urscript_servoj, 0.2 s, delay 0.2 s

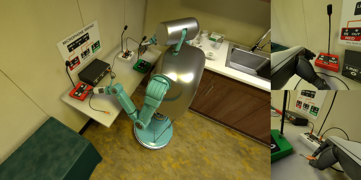R joints 7 59 0 77 107 -57 -43, 456 -451 56, 5 39 -92, 92 33 19, 4, tips 16 31 124, 16 55 126, 6 44 65. L joints 5 12 -7 130 -11 -73 73, 500 250 132, 56 -32 -76, -63 -77 -14, 96, tips 15 12 123, 21 -106 124, 4 -106 125. Torso joints 314. Base. Camera -10 675 960, 25 -55 -80, -88 -47 6
servoj([0.1185, 1.0250, 0.0039, 1.3485, 1.8681, -0.9878, -0.7572]) # right
rq_move(246) # right
set_thumb([0.016, 0.031, 0.124]) # right
set_index([0.016, 0.055, 0.126]) # right
set_middle([0.006, 0.044, 0.065]) # right
servoj([0.0900, 0.2151, -0.1169, 2.2703, -0.1978, -1.2799, 1.2745]) # left
rq_move(0) # left
set_thumb([0.015, 0.012, 0.123]) # left
set_index([0.021, -0.106, 0.124]) # left
set_middle([0.004, -0.106, 0.125]) # left
set_torso([0.314])
set_base([0.000, 0.000, 0.0000])

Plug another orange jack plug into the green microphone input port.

servoj([-0.3611, 1.0236, 0.3998, 1.7077, 1.9049, -0.8735, -0.9507]) # right
rq_move(254) # right
set_thumb([0.018, 0.051, 0.118]) # right
set_index([0.020, 0.035, 0.117]) # right
set_middle([0.006, 0.045, 0.063]) # right
servoj([0.0888, 0.2146, -0.1176, 2.2685, -0.2000, -1.2783, 1.2752]) # left
